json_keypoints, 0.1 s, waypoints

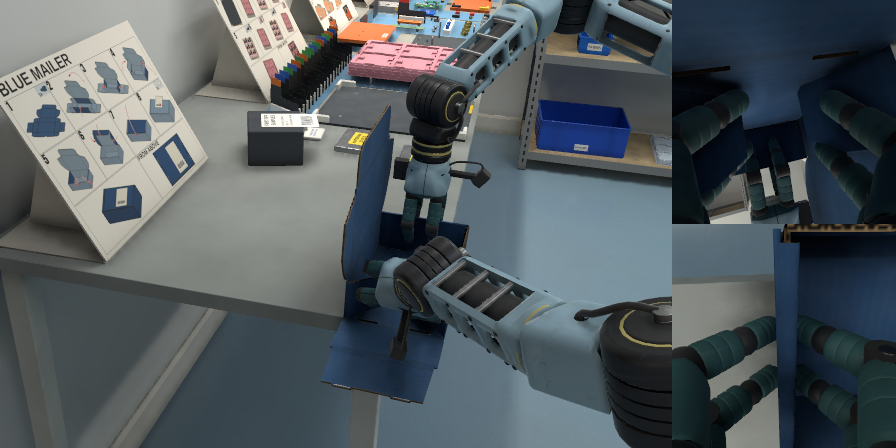R 487 -123 37, 0 0 -100, 3 100 0, 4, tips 19 -9 127, 19 11 128, -19 11 128, -19 -9 127. L 496 55 37, 25 -74 -62, 96 14 23, 43, tips 18 30 131, 19 -29 131, -19 -30 131, -19 30 131. Base. Camera 400 902 592, 19 -86 -47, -97 -24 4
{"right": {"points": [486.5, -123.5, 157.3, 486.3, -135.0, 37.3, 487.0, -111.5, 37.3], "thumb": [18.8, -9.1, 126.9], "index": [18.6, 10.6, 127.9], "middle": [-18.6, 10.6, 127.7], "ring": [-18.6, -9.0, 127.3]}, "left": {"points": [465.7, 144.0, 111.2, 526.6, 59.4, 43.9, 465.8, 50.5, 29.7], "thumb": [18.5, 29.9, 131.0], "index": [18.6, -29.4, 130.9], "middle": [-18.6, -29.7, 130.9], "ring": [-18.6, 29.9, 131.2]}, "base": [0.0, 0.0, 0.000]}

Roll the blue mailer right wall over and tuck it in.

{"right": {"points": [486.9, -125.9, 159.6, 486.7, -135.4, 39.6, 487.3, -115.0, 39.7], "thumb": [18.8, 5.0, 118.8], "index": [18.6, -16.4, 110.9], "middle": [-18.6, -16.5, 110.7], "ring": [-18.6, 18.2, 109.2]}, "left": {"points": [465.7, 146.2, 102.8, 534.9, 62.6, 37.5, 456.7, 50.9, 19.9], "thumb": [18.5, 30.8, 132.1], "index": [18.6, -46.3, 131.9], "middle": [-18.6, -22.0, 129.9], "ring": [-18.6, 28.0, 131.2]}, "base": [-0.1, -0.1, -0.001]}
